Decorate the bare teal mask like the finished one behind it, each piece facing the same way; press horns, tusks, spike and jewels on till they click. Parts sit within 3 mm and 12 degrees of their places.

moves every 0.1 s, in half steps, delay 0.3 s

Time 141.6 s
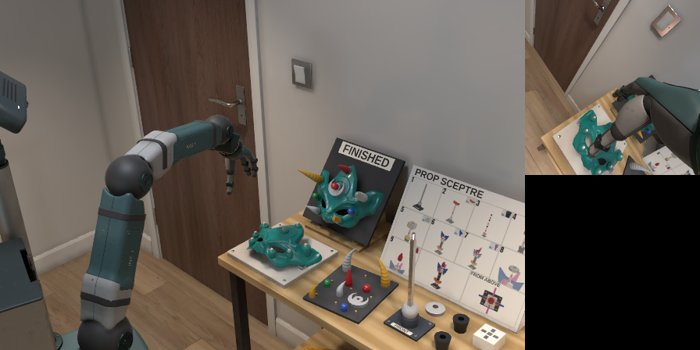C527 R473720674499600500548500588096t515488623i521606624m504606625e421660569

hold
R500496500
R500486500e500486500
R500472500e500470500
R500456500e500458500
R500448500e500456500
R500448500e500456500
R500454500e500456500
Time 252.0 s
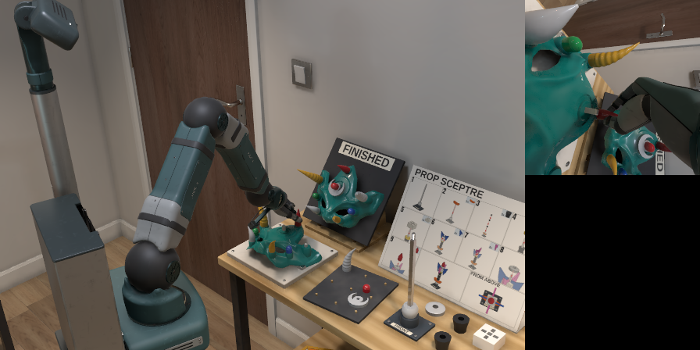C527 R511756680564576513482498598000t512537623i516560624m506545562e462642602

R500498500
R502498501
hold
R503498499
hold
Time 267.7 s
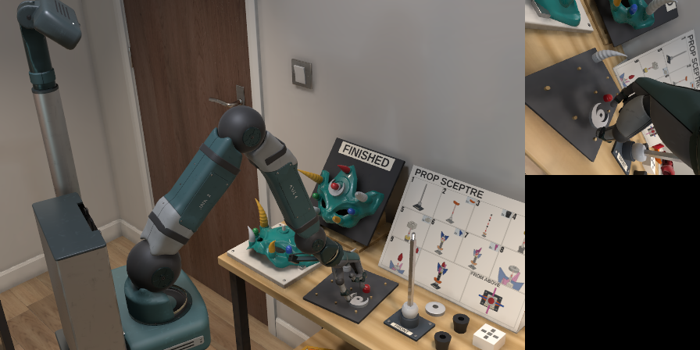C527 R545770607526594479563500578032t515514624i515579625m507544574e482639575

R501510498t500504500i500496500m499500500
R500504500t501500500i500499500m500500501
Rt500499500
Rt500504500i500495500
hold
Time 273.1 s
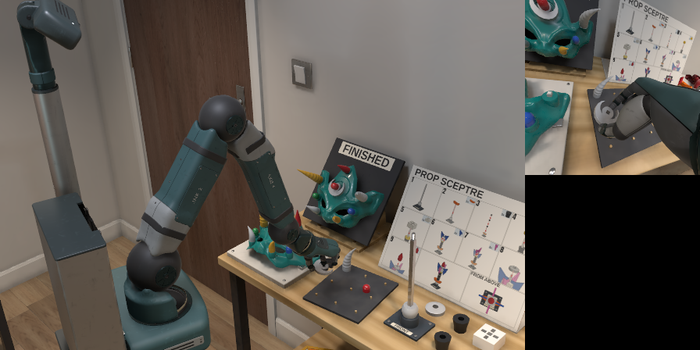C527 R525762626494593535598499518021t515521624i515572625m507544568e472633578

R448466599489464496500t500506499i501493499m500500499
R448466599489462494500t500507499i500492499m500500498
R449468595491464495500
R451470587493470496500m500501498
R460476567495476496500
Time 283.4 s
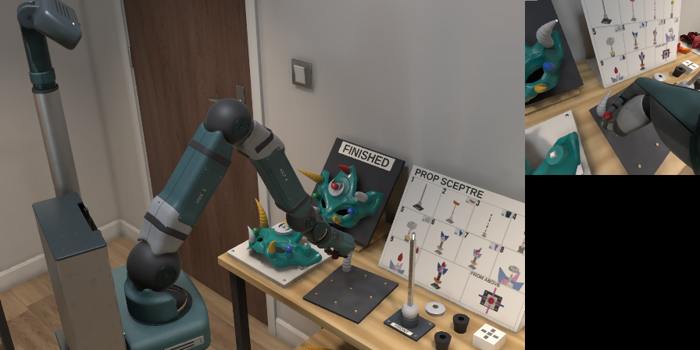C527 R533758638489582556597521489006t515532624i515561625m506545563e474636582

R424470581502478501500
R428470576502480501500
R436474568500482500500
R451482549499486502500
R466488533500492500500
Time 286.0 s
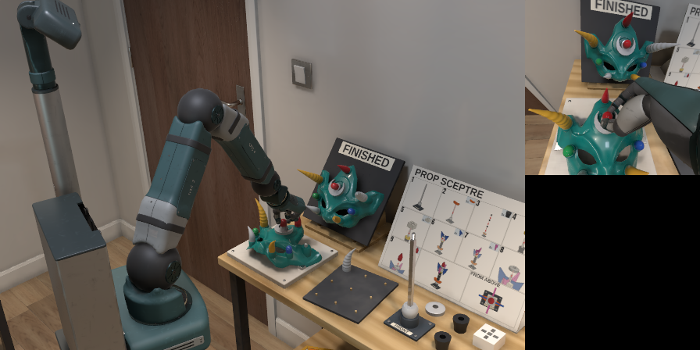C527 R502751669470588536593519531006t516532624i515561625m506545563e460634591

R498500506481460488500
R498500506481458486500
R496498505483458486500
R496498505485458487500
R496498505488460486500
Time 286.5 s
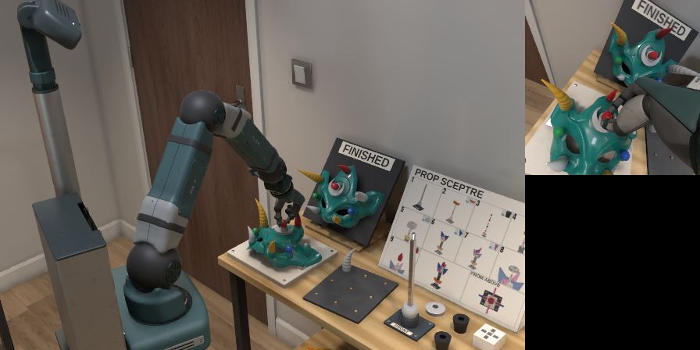C527 R502752670472596507580519557006t516532624i515561625m506545563e460635593

R497500503490464486500t499504499i501495499
R497500501492472491500t498501500i500497500m500500501
R497500501495482494500m500500503
R497500501500498500500t499502500i501496499
R498502499503510503500t499504499i501495498
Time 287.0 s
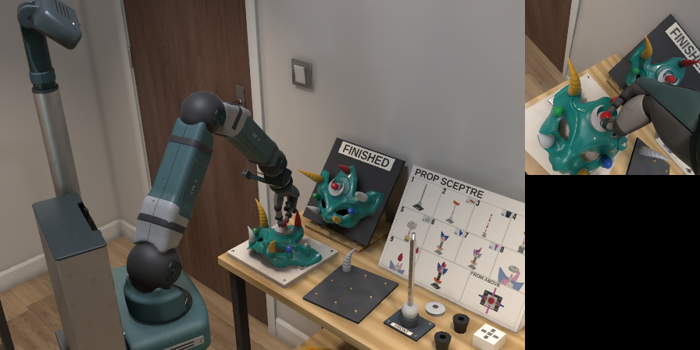C527 R502752670486598487557519580006t516532624i515562625m506545563e460637595

Rt500505499m500500501
hold
Ri501495499
hold
Rt500504499i501496499
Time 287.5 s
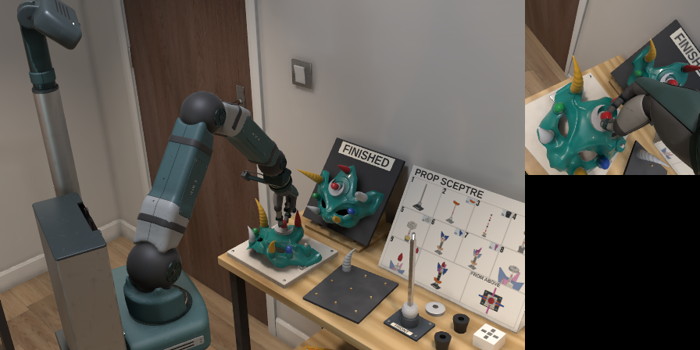C527 R501752670487598486555519581007t515531624i516562625m506544565e460637596

R500502500t500501500i500498500
Rt500499500i500501500
Rt500497500i500503500
Rt500497500
hold
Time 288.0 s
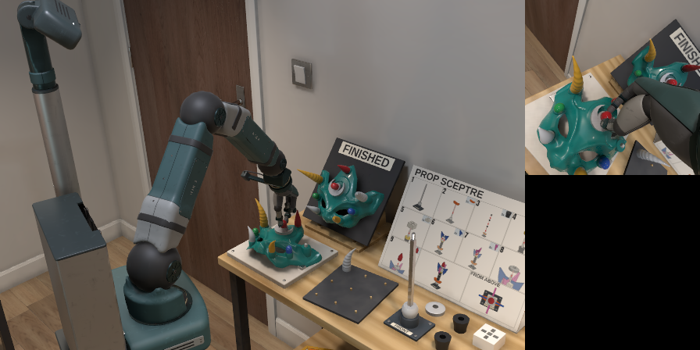C527 R501752670487598486555519581006t515532624i516562625m506544566e460637596

Rt500498500i499502500m500499503
Rt500498500m500498504
Rm500499504
Ri500501500m500499503
R500500500m500500502
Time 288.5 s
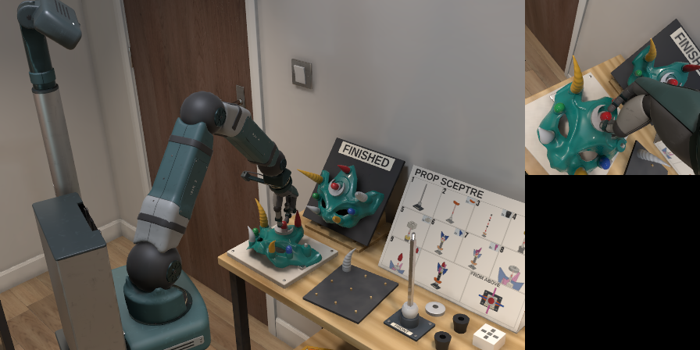C527 R501752670487598486555519581011t515528624i516565625m506544567e460637596

R500498500505498497500m500500502
R499496497511496493500m500500502
R497494495514494488500
R495492494518494485500m500501502
R497492497517494486500t501507499i501493499m500501501
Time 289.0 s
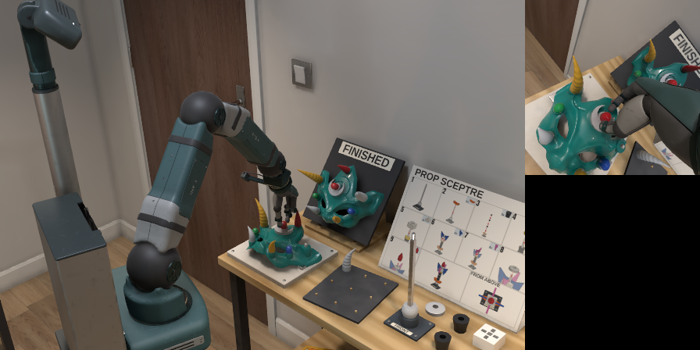C527 R501752670489599488555516582013t515527624i515567625m507542572e460637596

R497494497512496489500t500501500i500499500m500501501
Rt501510498i501491498m500501499
R500500500503500499500t499498501i499502501m500501501
hold
Rt500501501i500498501
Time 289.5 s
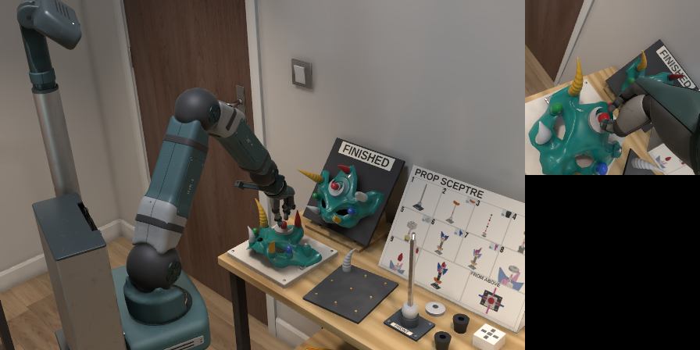C527 R501750670500600500552500585009t516530624i516564625m507543574e458633592

Rt500504500
Rt500506500i501493500
Rt500505500i501494500
Rt500505500i501494500
Rt500507498i501492497m500500499
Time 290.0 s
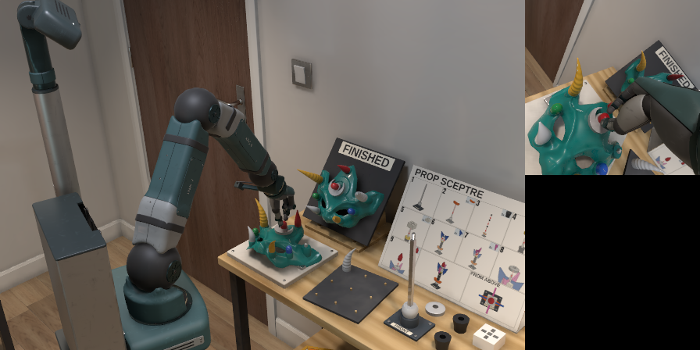C527 R501750670500600500552500585004t515533624i516560626m507544574e458633592

R500504500m500500498
R500508500t501508497i501491497
R501516498i501494499m500499498
R499520497
R499526497t500505499
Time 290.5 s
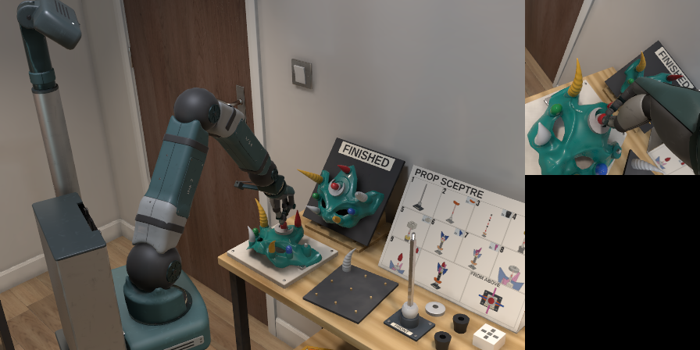C527 R501750670500600501552499585000t515538624i517554625m507544573e458633592

R501532498
R501534498
R499538497
R499540497
hold
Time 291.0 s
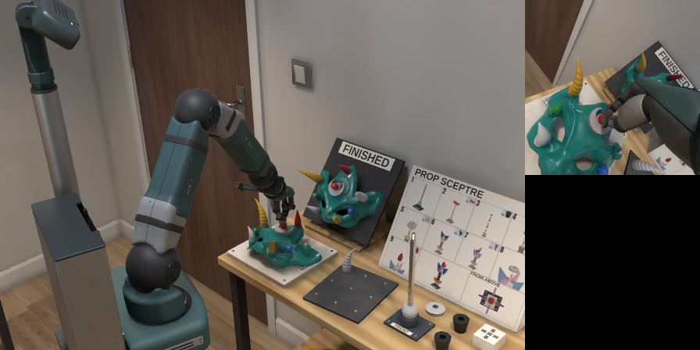C527 R501751670501600502553498585000t515538624i517554625m507543572e458634593

hold
R501526496t500503499i500497499
R501512496t500501500i500499500
R501504498t500497500i500502500
R499496497t500495500i500504500
R499496497t500488500i499513499m500500501
R501498498i499514499m500500502
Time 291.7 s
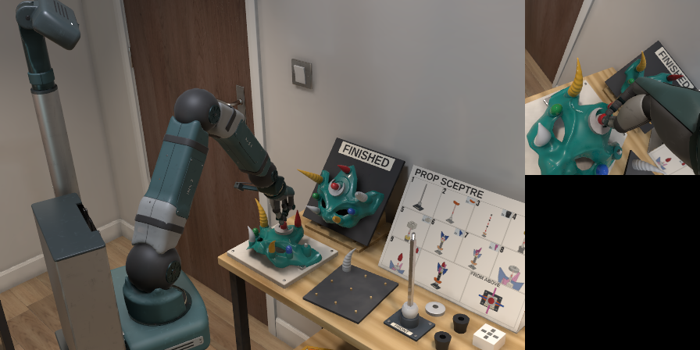C527 R501751670500600501553499585000t515538624i516554626m507543572e458634592

R501510498t500494501i499509500
R500518500i499503501
R500520500
R500514500t500502500i500497500m499501501
R500508500t500507499i501495499m499501500
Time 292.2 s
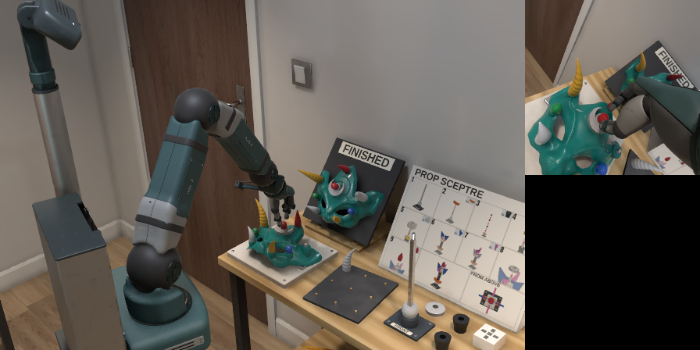C527 R501750670500600500553500585014t515526624i516568625m507543573e458633592

R500504500t500502500i500499500m500500501
R500502500i500499500
Rt500504500i500496500
hold
Rt500505500i500495500
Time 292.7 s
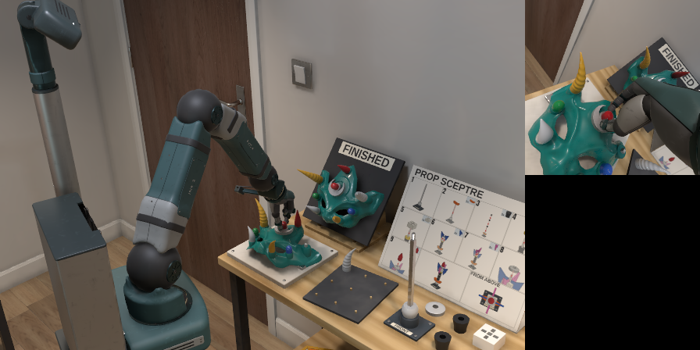C527 R501754670500600500552500585010t515530624i516566625m506543574e459635594

Rt500505498i500495498m500500499
Rt501516494i502485494m500500497
Rt502526490i504476490
Rt503527489i505474489m500500497
R500496500m500500497
Rm500500497
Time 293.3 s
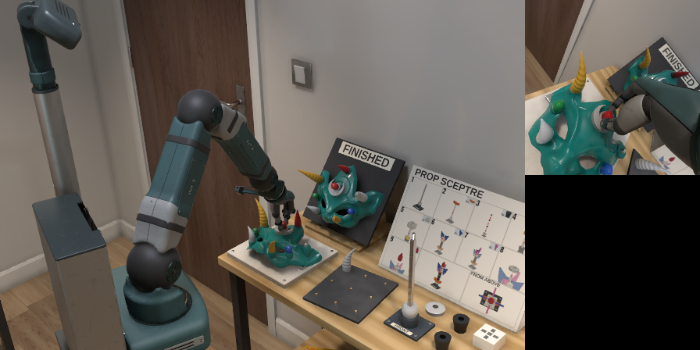C527 R501754670500600500552500585005t515532624i515562625m507543573e459635594

R500496500m500500497
Rm500500497
hold
Rm500500497
Rt501520492i503481492
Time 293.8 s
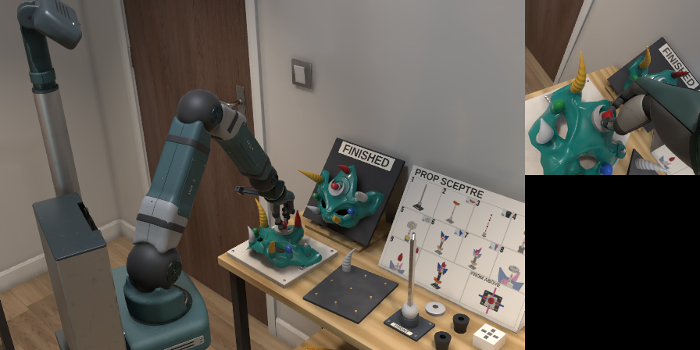C527 R501754670500600500553500585004t516533624i515561625m507544568e459635594

R500498500t500507498i501493498m500500501
R500500500t500499500i500501500
Rt500497500i500503500
Rt500496500i500505500
Rt500493500i500506500m500500502
Rt500495500i500503500m500499504
hold
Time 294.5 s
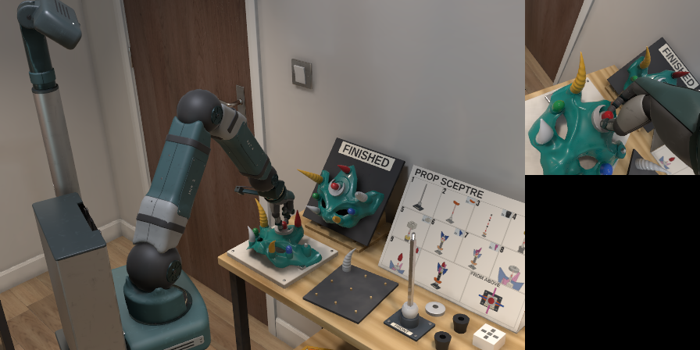C527 R501754670500600500553500585007t516531624i515563625m507544567e459635594

hold
Rm499500502
R501502498m499500502
Rm500500502
Rm500501502
hold
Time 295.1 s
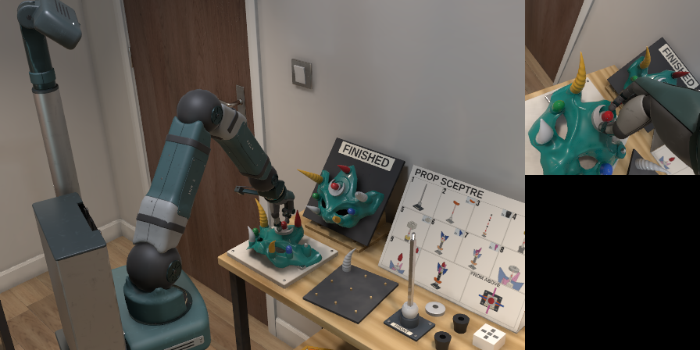C527 R501754670500600500552500585016t515525624i515568625m507543571e459635594

hold
R503482499500502500500t500501500
R511466493501506503500t499494500i499506500
R535474475503524509500i500506500
R561494459507544519500t500495500
R582508446509556524500
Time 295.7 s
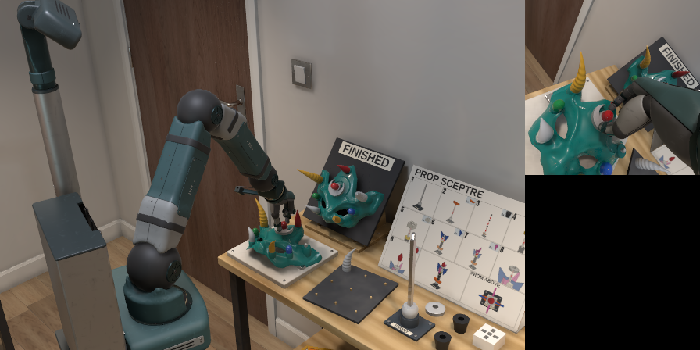C527 R501753670500600500553500585016t515525624i515568625m506543574e459634593

R588510442511560525500
R589512438511562525500
R590512436514562523500
R590512434514562521500
R590512434514562521500
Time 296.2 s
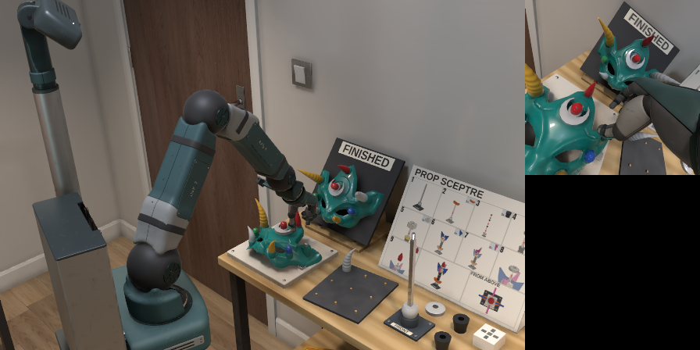C527 R514751662487599508576505564024t515519624i515574625m506543574e464634588

R585512437513558519500
R575512442512552516500
R556508455509538511500
R539504470506526508500
R523502482503514505500
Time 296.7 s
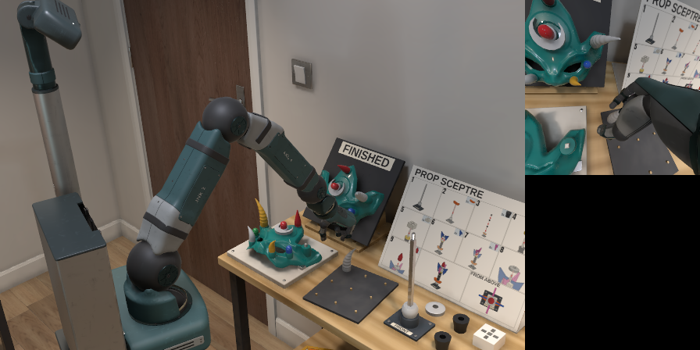C527 R537754646477592532597520512025t515519624i515574625m506543574e474637584

hold
R504500495
hold
hold
hold
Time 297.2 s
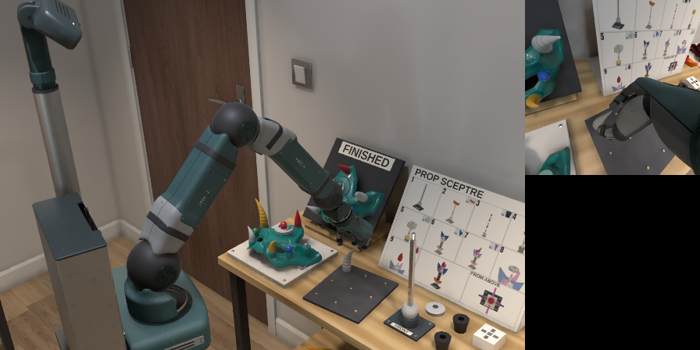C527 R546755639479588541596527492025t515519624i515574625m506543574e478639582

hold
R499516504
R498532508
R494546511500498500500
R494550511
R494550511501498498500
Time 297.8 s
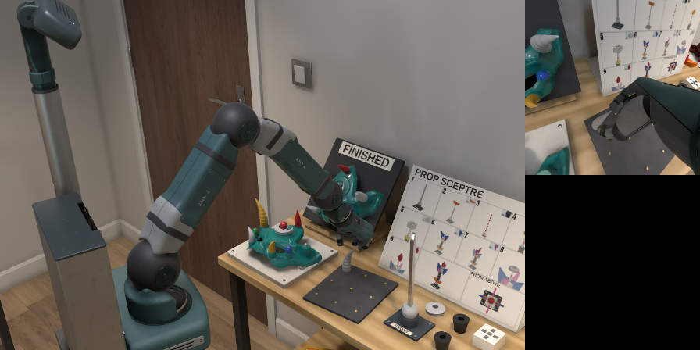C527 R546755639479589541596527492025t515519624i515574625m506543574e479639582

R494548511501498498500t500505500i500496500
R495538509500498500500
R496526505t500505500
R497512501t500501500i499500500
Rt500504499i500496499m500500499
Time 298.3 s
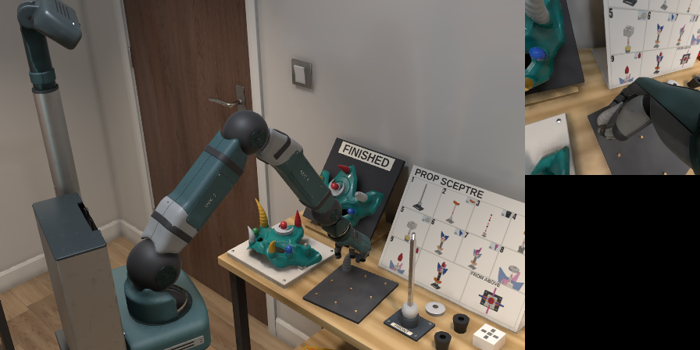C527 R545768642478589541596526494023t515520624i516573625m506543574e484646587

R500500500t500501500i500498500m500500501
Rt500503500i500497500m500500499
Rm500500501
Rt500503500i500497500
Rt500503500i500497500
Rt500503500i500497500
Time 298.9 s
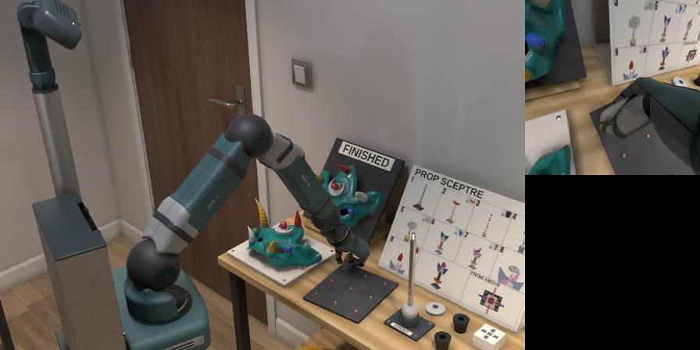C527 R544772643478588541596527495014t516527624i515568625m506543573e485648588

Rt500503500i500497500
Rt500498500i500497500
Rt500503499m500500499
Rt500508498i501494498m500500497
Rt500506499i500497499
Rt500506499i500496499m500500497
Rm500500497
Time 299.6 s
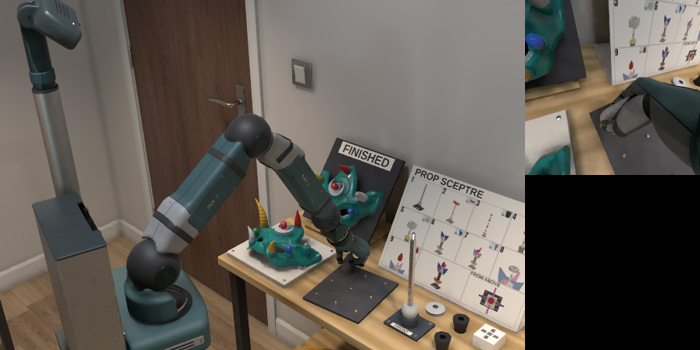C527 R544772643478588541596527495010t516528624i515565625m506543574e485648588

Rm500500497
Ri501494499m500500497
hold
R500498500m500500497
R500486500
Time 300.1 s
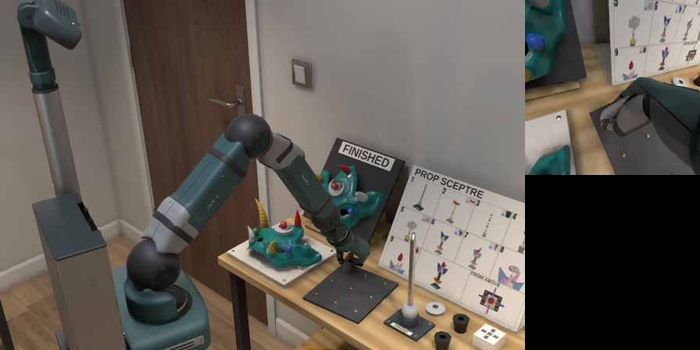C527 R544772643478588541596527495008t515531624i515565625m506543569e485648588

R497470501
R483454507503502503500m500501499
R462446513505506506500
R438446524508510509500
R419450531511512512500
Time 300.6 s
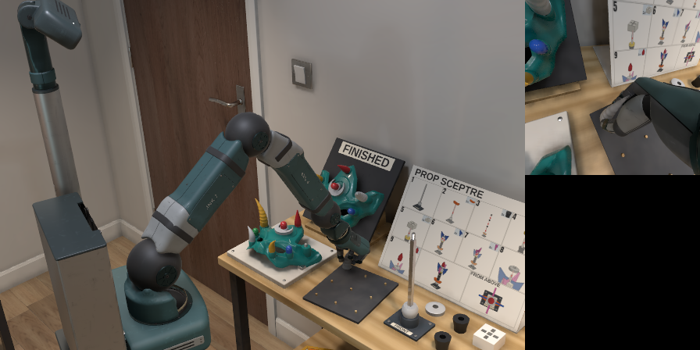C527 R544769643478588541596527495008t515531624i515564625m506543566e484647587

R416454534511514512500
R421460531511512512500t501506498m500500499
R440470525507508511500t501508498i501493498
R458480518504504508500i501492498
R477490512m500501499
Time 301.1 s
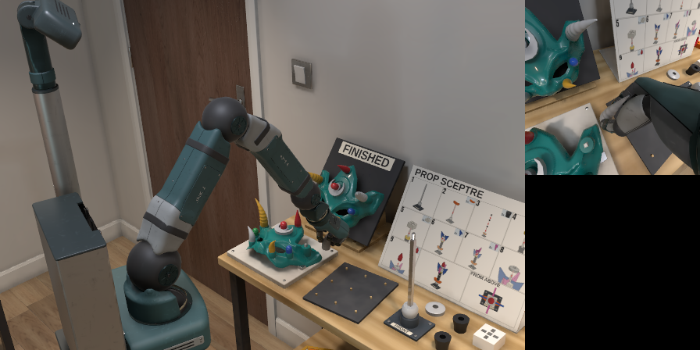C527 R529756649475583550593534488009t515531624i515564625m507544565e471636585

R490496505501502503500t500508498
R497498503
hold
Rt501506499i501493498
Rt501504499i501494498
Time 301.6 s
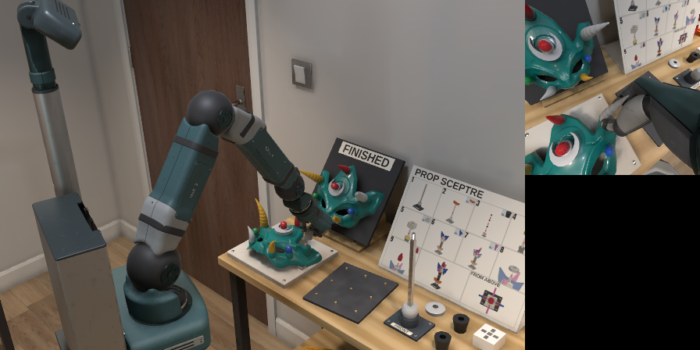C527 R519751653474580554591540485008t516531624i515564625m507545563e465632584

Rm500499501
Rt500505499i500495499
Rt500506499m500499501
hold
R498502499
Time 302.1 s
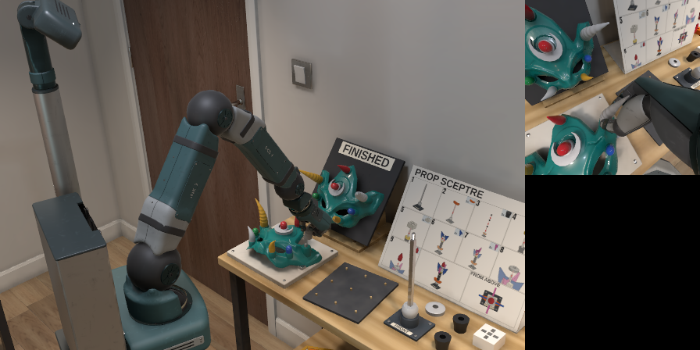C527 R519751653473580554590540485009t516530624i516564625m507545563e465632584

R495510496501498498500
R491520495502496494500
R491522495
R494520498503498497500
R498516499
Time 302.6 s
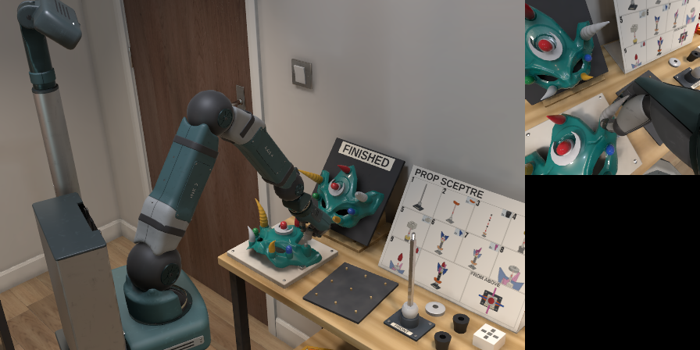C527 R519751653474580554591540486008t516531624i515565625m507544564e466632585

R498512499500500500500
R498506499
R497504501
R497504503
R496504505500498500500
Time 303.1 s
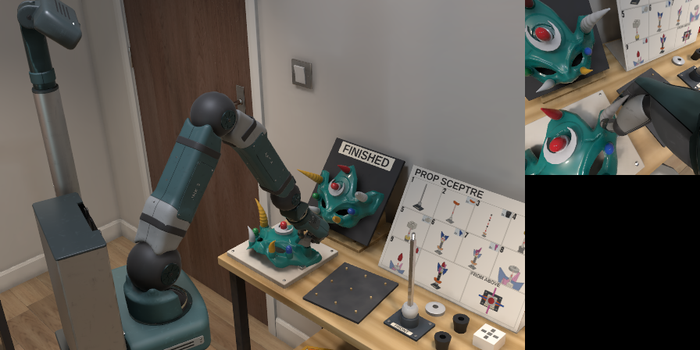C527 R517756652475580555592538488008t516531624i515565625m507544564e467634586

hold
hold
Rt500506498i502492498
Rt500507498i502491498m500501500
Rt500509497i502490497m500501499
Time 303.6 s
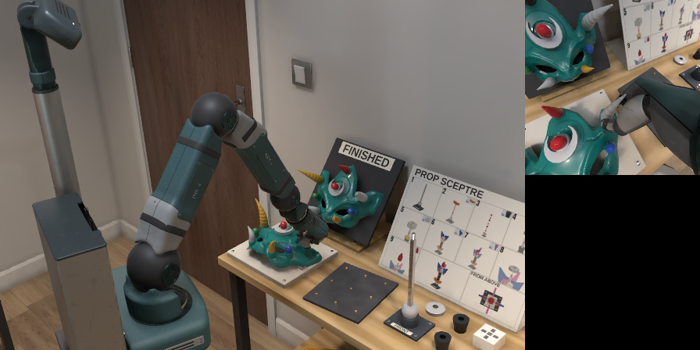C527 R517757653474580555592538489008t516531624i515565625m507544564e467635587

Rt500510497i501489497
Rt500508498i501491498
Rt500503500i500497500
R497502501t500499500i500501500m500500501
Rt500497500i500503500
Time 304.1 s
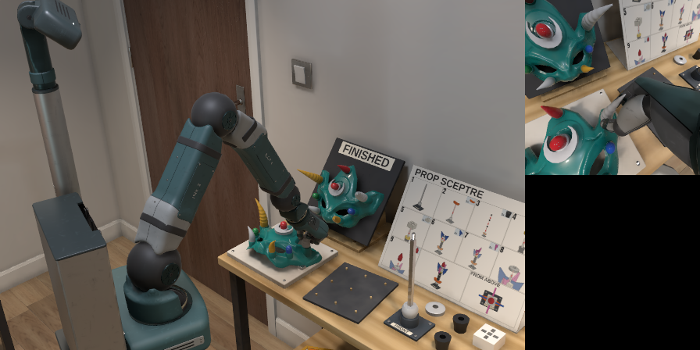C527 R517757653474580555592538489008t515531624i516564625m507545563e467635587

Rt500496500i500504500
hold
Rt500497500m500499502
Rt500497500m500499505
Rm500500506
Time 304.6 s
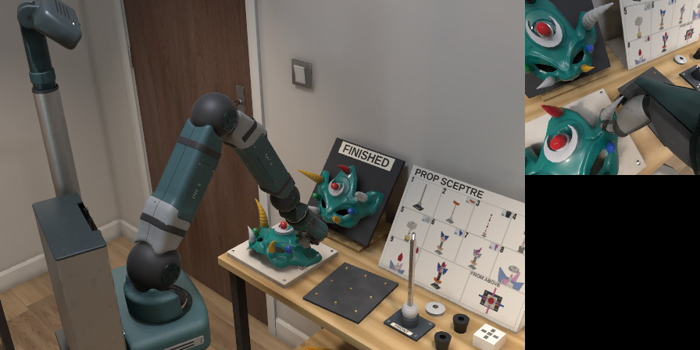C527 R516757653474580555592538489013t515528624i515567626m507545564e467635587

Rm500500506
Rm500500502
Rm500500502
R500500500501500498500m500500502
R500500500504496493500
